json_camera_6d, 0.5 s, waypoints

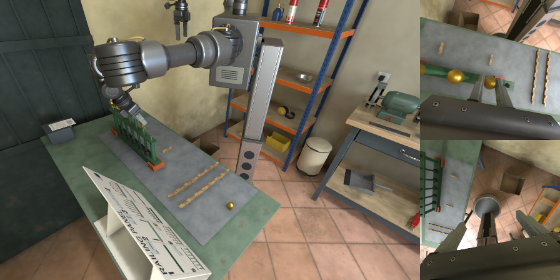R -155 -573 1097, -6 80 60, 21 -57 79, 110. L -302 -85 883, 27 52 81, 72 45 -53, 24. Base. Camera 710, 6 -80 -60
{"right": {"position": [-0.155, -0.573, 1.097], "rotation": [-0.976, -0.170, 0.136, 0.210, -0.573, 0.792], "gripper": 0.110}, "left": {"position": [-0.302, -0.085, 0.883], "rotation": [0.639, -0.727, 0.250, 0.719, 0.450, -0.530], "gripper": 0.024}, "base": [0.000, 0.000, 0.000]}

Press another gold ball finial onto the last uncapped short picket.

{"right": {"position": [-0.155, -0.573, 1.097], "rotation": [-0.976, -0.170, 0.136, 0.210, -0.573, 0.792], "gripper": 0.110}, "left": {"position": [-0.302, -0.075, 0.891], "rotation": [0.639, -0.727, 0.250, 0.719, 0.450, -0.530], "gripper": 0.000}, "base": [0.000, 0.000, 0.000]}
